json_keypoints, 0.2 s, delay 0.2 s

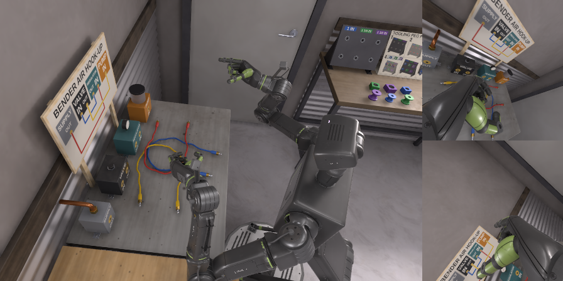R 491 -164 1351, 74 67 5, 66 -74 11, 72, tips 15 -12 123, 15 105 124, 6 44 74, -10 40 66, -22 39 60. L 475 136 1198, 21 -95 -25, -92 -28 26, 26, tips 16 -16 108, 17 -69 107, 6 -43 74, -10 -41 66, -22 -39 60. Base. Camera 221 612 1911, 22 -61 -76, -89 -44 9
{"right": {"points": [402.4, -244.6, 1345.4, 461.0, -130.4, 1346.5, 521.7, -198.4, 1356.3], "thumb": [15.1, -12.3, 123.0], "index": [15.4, 105.3, 123.8], "middle": [5.9, 43.5, 74.1], "ring": [-10.3, 40.1, 66.5], "little": [-21.6, 39.1, 59.9]}, "left": {"points": [449.7, 249.3, 1227.5, 454.1, 129.5, 1204.0, 496.3, 142.1, 1192.0], "thumb": [16.4, -15.8, 108.2], "index": [17.0, -69.4, 107.4], "middle": [5.9, -43.4, 74.0], "ring": [-10.2, -40.5, 65.8], "little": [-21.6, -39.1, 59.9]}, "base": [0.0, 0.0, 0.000]}

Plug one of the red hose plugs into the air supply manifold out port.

{"right": {"points": [402.6, -245.3, 1345.1, 461.4, -131.1, 1346.3, 521.8, -198.9, 1356.1], "thumb": [14.9, -12.0, 123.1], "index": [15.8, 105.6, 124.2], "middle": [5.9, 43.5, 74.0], "ring": [-10.4, 40.2, 67.1], "little": [-21.3, 39.2, 59.9]}, "left": {"points": [473.0, 145.2, 1207.5, 469.0, 39.7, 1148.5, 498.1, 46.0, 1143.1], "thumb": [17.4, -31.1, 103.7], "index": [19.1, -57.1, 102.6], "middle": [5.9, -43.4, 72.0], "ring": [-10.2, -40.5, 63.8], "little": [-20.6, -39.1, 57.9]}}
